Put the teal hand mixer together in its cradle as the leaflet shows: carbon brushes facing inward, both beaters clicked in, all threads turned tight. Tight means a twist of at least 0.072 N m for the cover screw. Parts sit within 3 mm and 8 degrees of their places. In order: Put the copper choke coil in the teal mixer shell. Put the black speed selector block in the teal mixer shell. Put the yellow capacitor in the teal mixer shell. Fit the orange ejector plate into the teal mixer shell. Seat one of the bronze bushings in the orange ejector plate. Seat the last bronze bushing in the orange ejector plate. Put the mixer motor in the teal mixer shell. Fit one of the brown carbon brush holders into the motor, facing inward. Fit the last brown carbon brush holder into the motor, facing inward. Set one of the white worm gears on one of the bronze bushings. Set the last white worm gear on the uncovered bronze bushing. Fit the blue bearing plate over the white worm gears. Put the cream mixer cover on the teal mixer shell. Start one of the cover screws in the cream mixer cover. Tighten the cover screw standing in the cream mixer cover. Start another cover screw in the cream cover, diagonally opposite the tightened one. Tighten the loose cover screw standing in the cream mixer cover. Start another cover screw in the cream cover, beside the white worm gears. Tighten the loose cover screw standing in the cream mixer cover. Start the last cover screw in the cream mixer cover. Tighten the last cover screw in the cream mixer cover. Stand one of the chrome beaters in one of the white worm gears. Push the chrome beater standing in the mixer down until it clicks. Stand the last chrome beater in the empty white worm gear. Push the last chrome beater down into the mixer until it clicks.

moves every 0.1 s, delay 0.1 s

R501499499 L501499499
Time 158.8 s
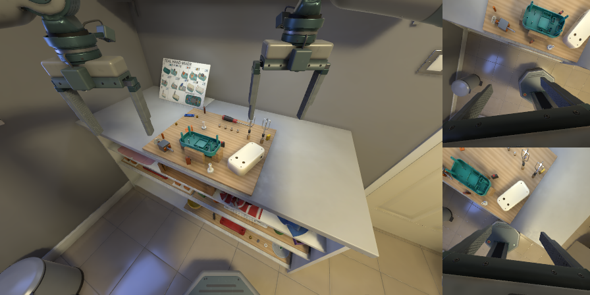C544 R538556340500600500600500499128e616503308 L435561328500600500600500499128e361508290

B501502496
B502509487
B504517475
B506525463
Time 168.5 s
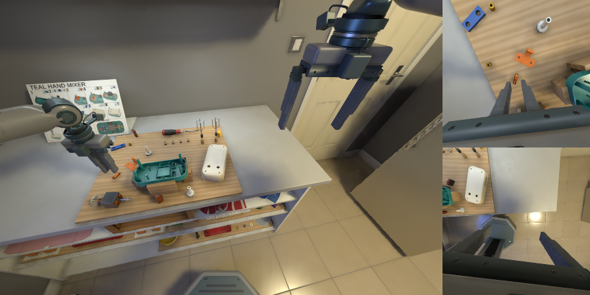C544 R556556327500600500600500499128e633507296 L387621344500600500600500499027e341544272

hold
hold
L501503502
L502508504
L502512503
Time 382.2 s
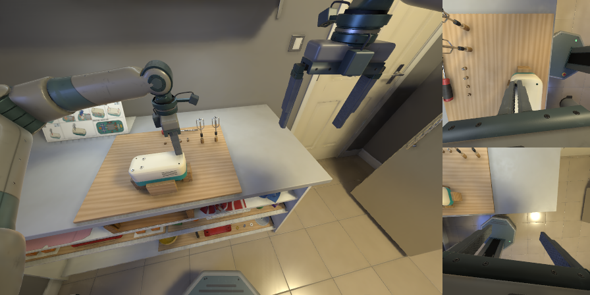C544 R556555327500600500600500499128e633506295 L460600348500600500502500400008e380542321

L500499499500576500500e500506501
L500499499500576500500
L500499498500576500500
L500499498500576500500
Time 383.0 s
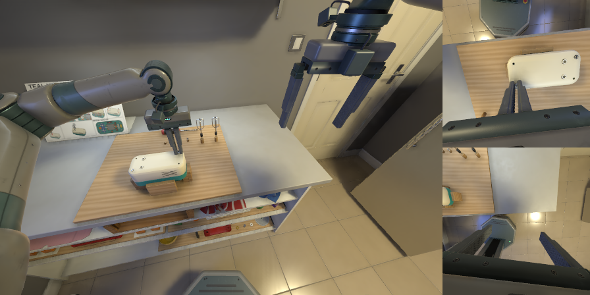C544 R556555327500600500600500499128e633506295 L460600348500600500400500498008e381547322

L500499498500576500500e501506501
L500499499500575500500
L500499499499567500500
L500499499499555500500
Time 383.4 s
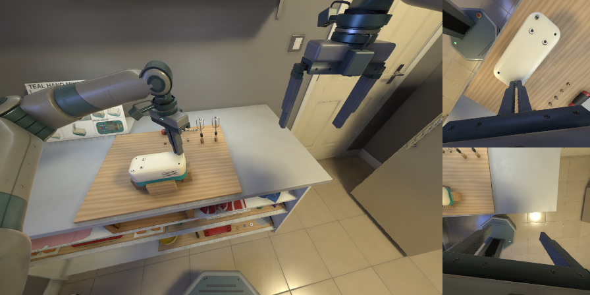C544 R556555327500600500600500499128e633506295 L460600348500600500436500576008e381549322

L500499499500536500500
L499499499500520500500
hold
hold
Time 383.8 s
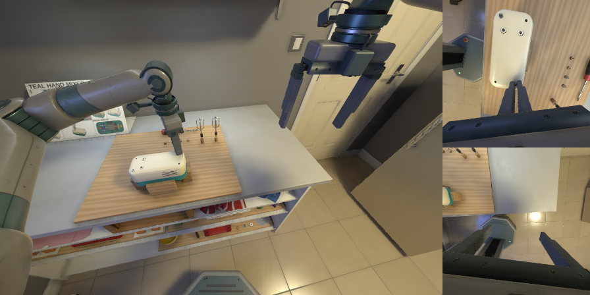C544 R556555327500600500600500499128e633506295 L460600348500600500455500589008e381550322

hold
hold
L500499498500491500510
L500499498500481500507
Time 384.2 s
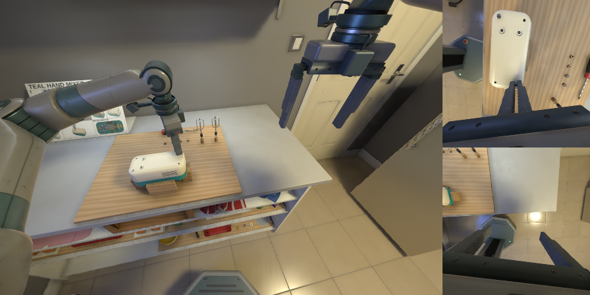C544 R556555327500600500600500499128e633506295 L460600348500600500452500588018e381550322

L500499498500464500500e500496500
L500499499500449500500
L499499499500439500500
L500499499500434500500e499493499
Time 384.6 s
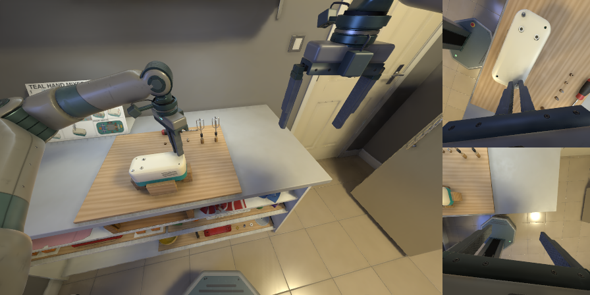C544 R556555327500600500600500499128e633507295 L460600348500600500414500550015e381549322

L500499499500433500500
L500499499500432500500
L500499499500432500500
L500499499500431500500
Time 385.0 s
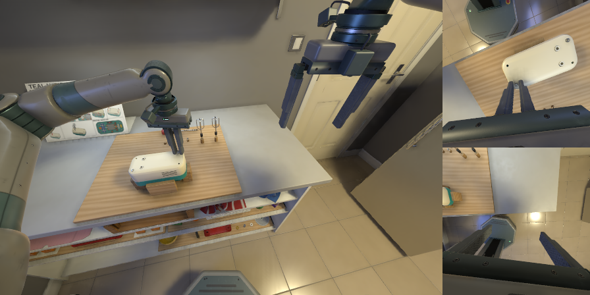C544 R556555327500600500600500499128e633506295 L460600348500600500401500487015e380547322

L500499499500431500500e499494499
L499499499500431500500
L499499499500432500500
L499499499500432500500
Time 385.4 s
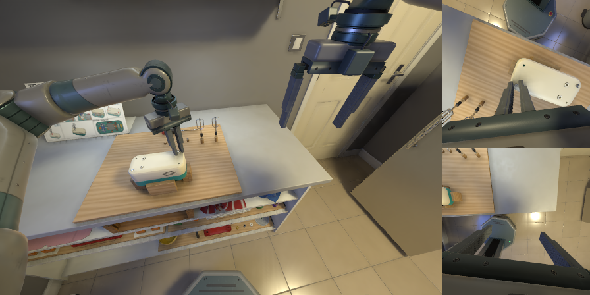C544 R556554327500600500600500499128e633506295 L460600348500600500445500417015e380544321

L500499499500432500500e501494500
L500499499500431500500
L500499499500431500500
L500499499500431500500e502492500
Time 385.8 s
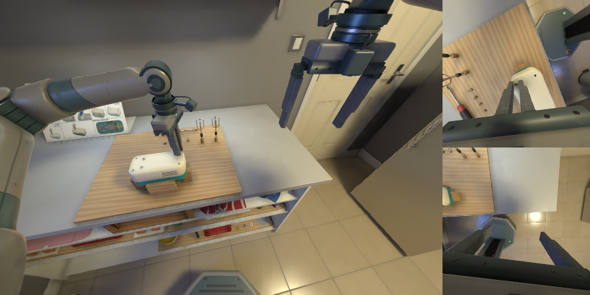C544 R556555327500600500600500499128e633506295 L460600348500600500517500401015e380543321

L500499499500432500500
L500499499500433500500
L500499499500440500500
L499499498500450500500
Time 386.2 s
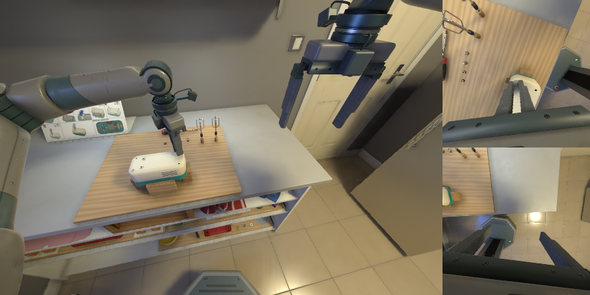C544 R556555327500600500600500499128e633506295 L460600348500600500572500431015e380540321

L499499498500467500500
hold
L500499499
hold
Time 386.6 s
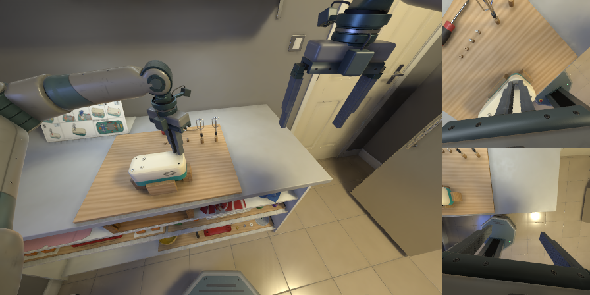C544 R556555327500600500600500499128e633506295 L460600348500600500589500454015e380540321

L500499499500499500500
hold
hold
L500499499500509500486
L500500499500519500500
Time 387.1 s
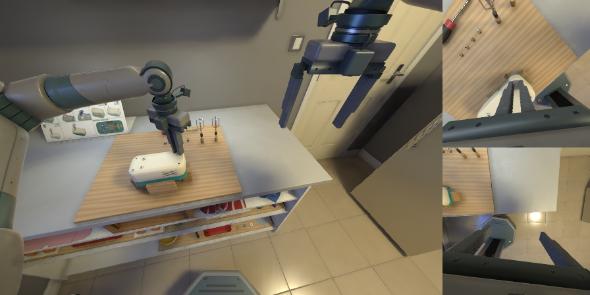C544 R556555327500600500600500499128e633506295 L460600348500600500588500453008e380540321

L500500499500536500500e501502501
L500500499500551500500
L500500499500561500500
L500500499500566500500
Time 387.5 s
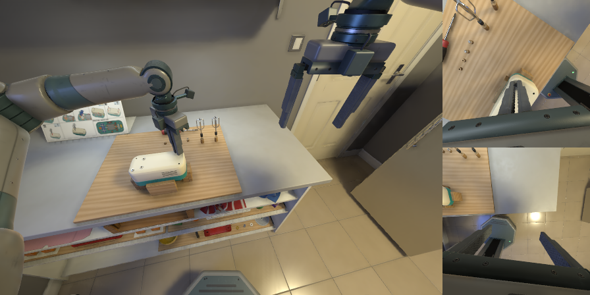C544 R556555327500600500600500499128e633506295 L460600348500600500557500418007e380541321

L500500499500567500500
L500500499500568500500e502507502
L500500499500568500500
L500500499500569500500
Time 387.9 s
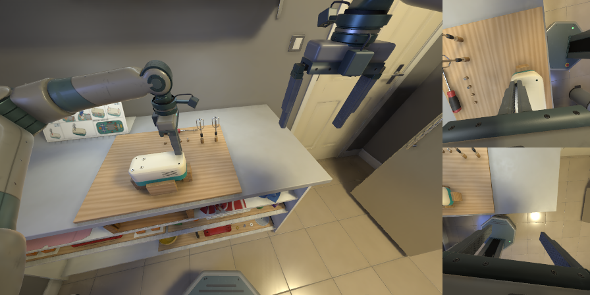C544 R556555327500600500600500499128e633506295 L460600348500600500486500401007e380543321

L500500499500569500500
L500500498500569500500e500507501
L500500498500568500500
L500500498500568500500
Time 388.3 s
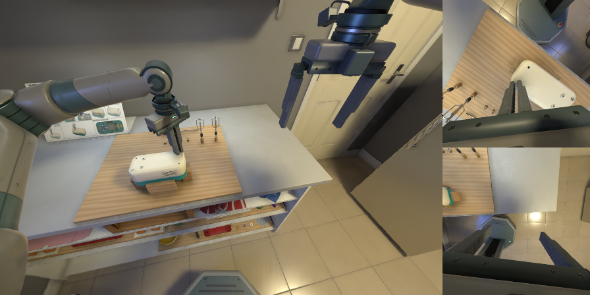C544 R556554327500600500600500499128e633506295 L460600348500600500428500431007e380545322

L500500499500569500500
L500500499500569500500e500507501
L500500499500569500500
L500500499500569500500
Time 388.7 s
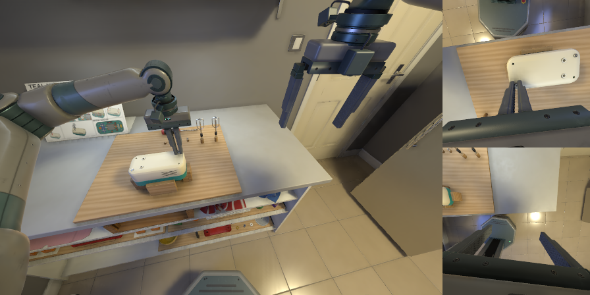C544 R556555327500600500600500499128e633506295 L460600348500600500400500508008e381547322

L500500499500569500500
L500500499500567500500e501505501
L500500499500560500500
L500500499500550500500
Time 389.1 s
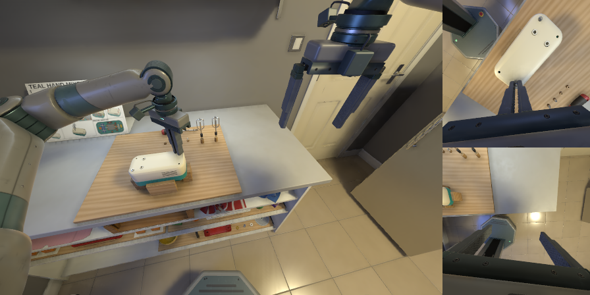C544 R556555327500600500600500499128e633506295 L460600348500600500431500573008e381549322

L500499499500534500500
hold
hold
hold
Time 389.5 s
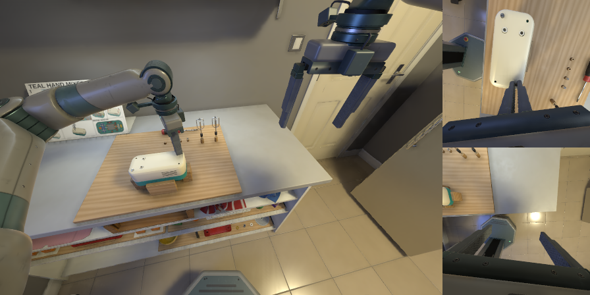C544 R556554327500600500600500499128e633506295 L460600348500600500455500589007e381549322

hold
hold
L500499499500500500510
L500499499500500500508
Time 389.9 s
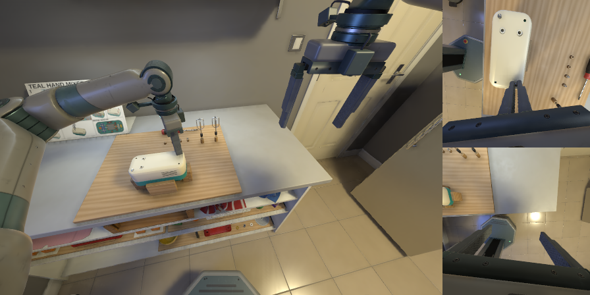C544 R556554327500600500600500499128e633506295 L460600348500600500456500590012e381549322

hold
hold
L499498499
L499491499500499500500
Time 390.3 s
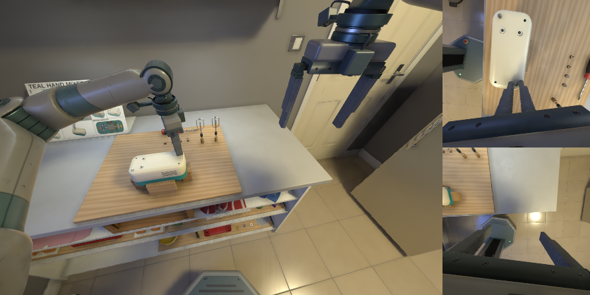C544 R556554327500600500600500499128e633506295 L460600348500600500456500590015e381549322

L499485501500496500500
L498484506500488500500
L496489512500478500500
L494496519500466500500
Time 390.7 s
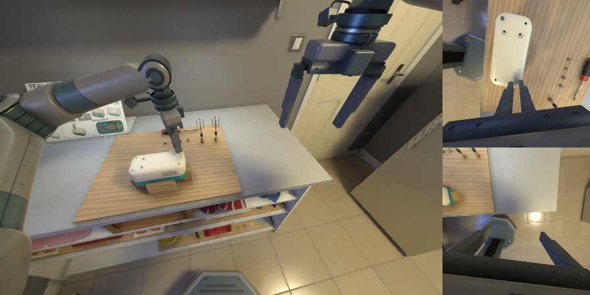C544 R556554327500600500600500499128e633506295 L459596350500600500446500584015e382547323

L492502524500457500510e502497501
L491506528501451500500
L491509530501448500500
L491510531501446500500
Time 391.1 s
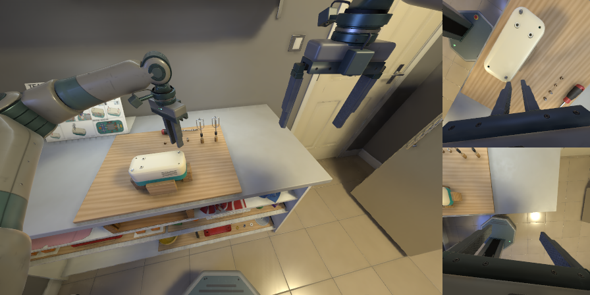C544 R556554327500600500600500499128e633506295 L457597359500600500412500548025e382546323

L491512531501445500500
L490513531501445500500
L490514532501445500500e506504504
L490514532501445500500
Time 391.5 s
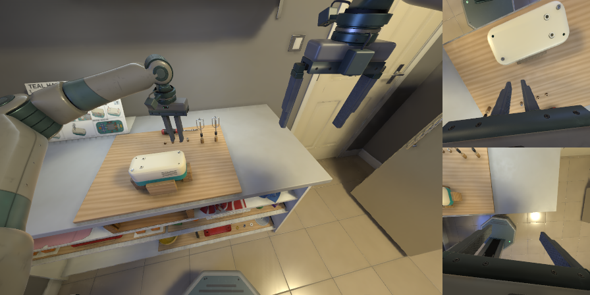C544 R556554327500600500600500499128e633506295 L454602370500600500402500481025e383548324

L491515531500445500500
L491516531500445500500
L491516531501445500500
L490517532501445501500
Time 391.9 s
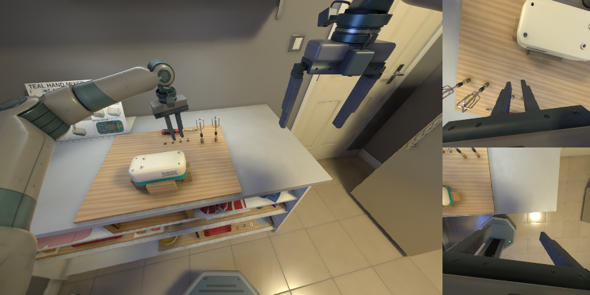C544 R556555327500600500600500499128e633506295 L451607381501600499430500428025e386551325

L490518532501445501500e514508508
L491519531501445500500e515508509
L491520531501445500500e515507508
L491520529501448500500
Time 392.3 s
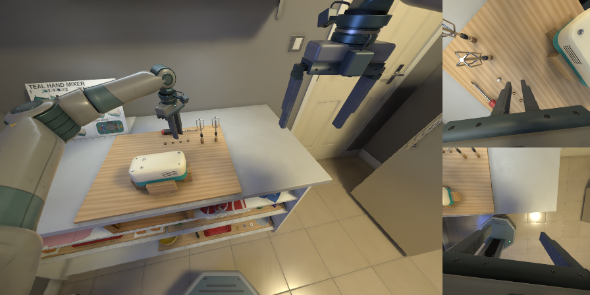C544 R556555327500600500600500499128e633506295 L448614391500600500484500401025e390553328

L492520527501452500500
L493521522500460500500
L494520517500469501500
L496515511501480501500
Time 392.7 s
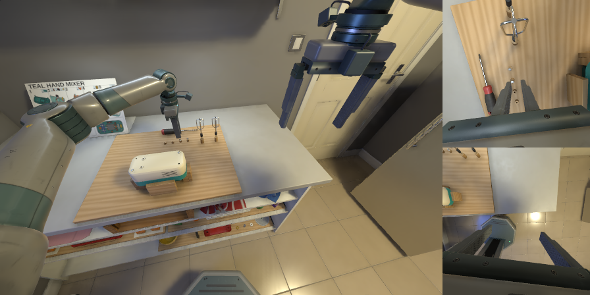C544 R556555327500600500600500499128e633506295 L446620398500600499524499403025e395556330

hold
L499502501501496500500
hold
hold
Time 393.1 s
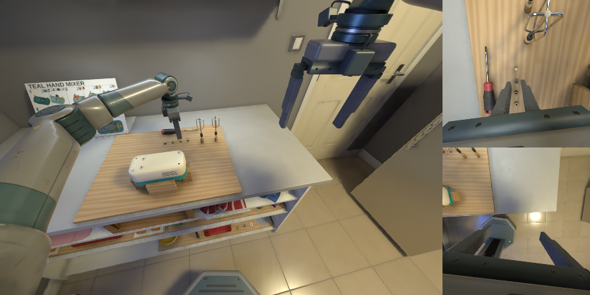C544 R556555327500600500600500499128e633506295 L446622399500600500533500406025e396557330

hold
L500504499
L500509499
L500512499
L500512499
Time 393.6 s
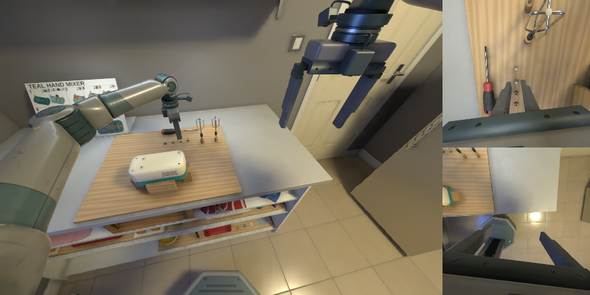C544 R556555327500600500600500499128e633506295 L446624399500600500533500405025e396559330

L500510499
L500507499
L500504499
hold
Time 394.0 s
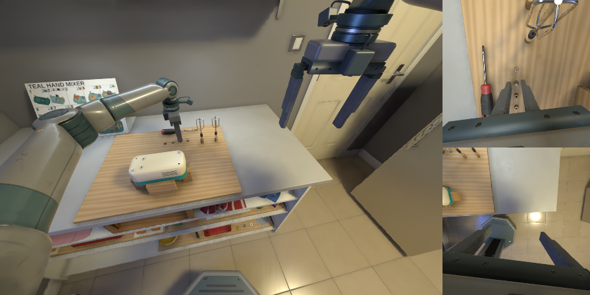C544 R556555327500600500600500499128e633506295 L446627400500600500533500405025e396560330

hold
L500499499500500500475
L500499499
hold
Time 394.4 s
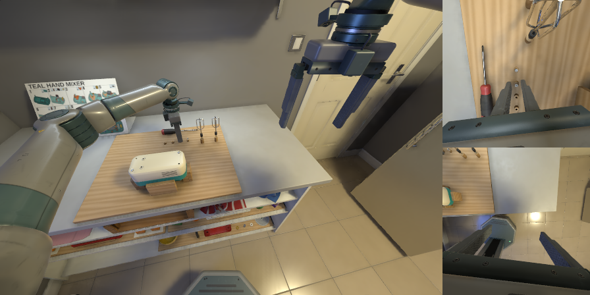C544 R556555327500600500600500499128e633506295 L446627400500600500533500405008e396561330

hold
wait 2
L500490499
L499481498500498500500
L498474493500492500500
